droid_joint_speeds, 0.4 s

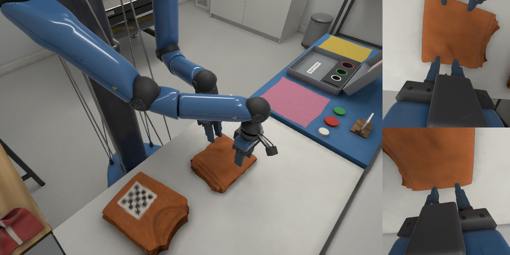R joints -38 37 55 -2 -92 -142, 530 124 71, 2 -3 -100, 1 100 -3, 42. L joints -18 -14 121 -4 -89 18, 397 126 74, 31 -3 -95, -1 -100 3, 31. Torso joints 727. Base. Camera 720 -321 738, -47 47 -75, 71 70 0

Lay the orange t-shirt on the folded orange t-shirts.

[-0.19, 0.21, -0.19, -0.17, -0.03, 0.16, 0.55, 0.45, -0.16, 0.27, 0.25, 0.11, -0.37, 0.55, 0.000, 0.000, 0.000, 0.000]
